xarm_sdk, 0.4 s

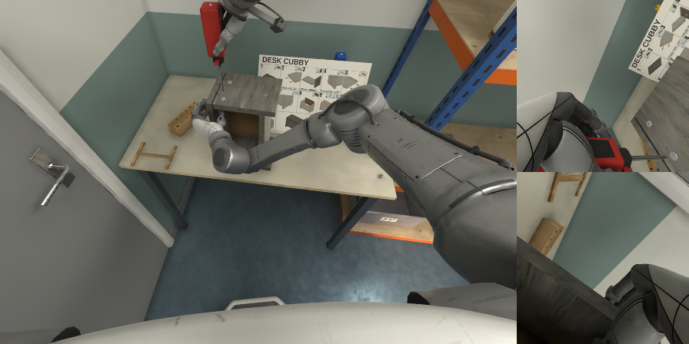R 744 85 1044, 96 -27 0, 27 96 0, 17, tips 15 28 134, 25 61 136, 7 61 135, -12 60 132. L 718 36 1258, 9 53 -84, -98 21 3, 35, tips 14 -24 134, 25 -76 136, 6 -76 135, -11 -75 131. Base. Head -5 56. Camera 129 -6 1573, 55 -5 -83, -9 -100 0
right.set_servo_cartesian([744.3, 84.5, 1043.7, -120.2, 89.8, -135.8])
right.set_gripper_position(139)
right.move_thumb(14.9, 28.1, 134.1)
right.move_index(25.0, 61.2, 135.8)
right.move_middle(6.8, 61.3, 135.1)
right.move_ring(-11.5, 60.1, 131.8)
left.set_servo_cartesian([717.6, 36.0, 1258.2, 178.2, 32.5, -103.1])
left.set_gripper_position(290)
left.move_thumb(14.3, -24.1, 133.6)
left.move_index(24.9, -75.8, 135.7)
left.move_middle(6.4, -75.6, 134.9)
left.move_ring(-10.8, -75.2, 131.1)
base.move(0.0, 0.0, 0.0)
head.move(-5.1, 55.9)

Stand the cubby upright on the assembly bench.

right.set_servo_cartesian([744.2, 83.9, 1044.0, -119.5, 89.8, -135.1])
right.set_gripper_position(0)
right.move_thumb(19.3, 65.2, 119.2)
right.move_index(21.5, 41.2, 126.3)
right.move_middle(5.8, 51.3, 130.7)
right.move_ring(-11.6, 54.0, 129.3)
left.set_servo_cartesian([717.3, 35.6, 1259.2, 178.2, 32.5, -103.1])
left.set_gripper_position(167)
left.move_thumb(30.3, -75.1, 108.6)
left.move_index(21.8, -44.7, 123.7)
left.move_middle(5.6, -60.7, 128.9)
left.move_ring(-11.0, -67.3, 129.0)
